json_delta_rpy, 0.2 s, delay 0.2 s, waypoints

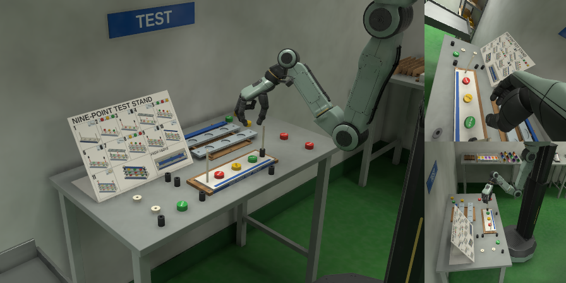R 498 -31 185, 1 1 -100, 91 42 1, 33, tips 20 30 149, 30 82 150, 8 82 150, -13 48 80. Base. Camera 25 1521 863, 34 -84 -43, -93 -38 0

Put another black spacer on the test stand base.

{"arm": {"position": {"x": 60.2, "y": 78.1, "z": -30.8}, "rotation": {"roll": -0.2, "pitch": -0.1, "yaw": 16.6}, "thumb": {"thumb_x": 0.3, "thumb_y": 0.7, "thumb_z": -0.9}, "index": {"index_x": 0.4, "index_y": -1.7, "index_z": -0.3}, "middle": {"middle_x": 0.0, "middle_y": -0.5, "middle_z": -0.5}, "ring": {"ring_x": 0.0, "ring_y": 0.0, "ring_z": -0.6}}, "base": {"forward": 0.0, "left": 0.0, "turn_left": -0.1}}
